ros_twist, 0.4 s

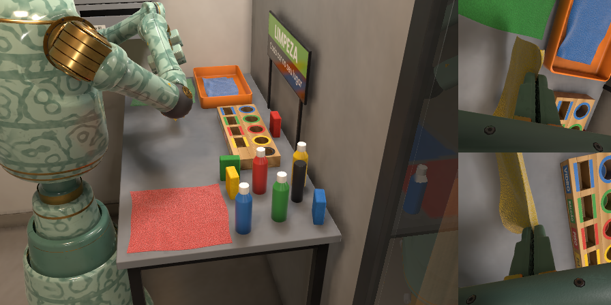R 443 62 179, 35 0 -94, 86 -40 32, 2. L 516 215 179, 36 5 -93, 87 -38 31, 2. Base. Camera -211 -1175 763, 49 70 -52, 82 -57 0

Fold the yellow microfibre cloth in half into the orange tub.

right_twist: {linear: {x: 0.098, y: -0.004, z: 0.015}, angular: {x: -0.04, y: -0.25, z: 0.03}}
right_gripper: {position: 0.001}
left_twist: {linear: {x: 0.101, y: -0.004, z: 0.013}, angular: {x: 0.02, y: -0.27, z: 0.06}}
left_gripper: {position: 0.001}
cmd_vel: {linear: {x: 0.000, y: 0.000}, angular: {z: 0.000}}
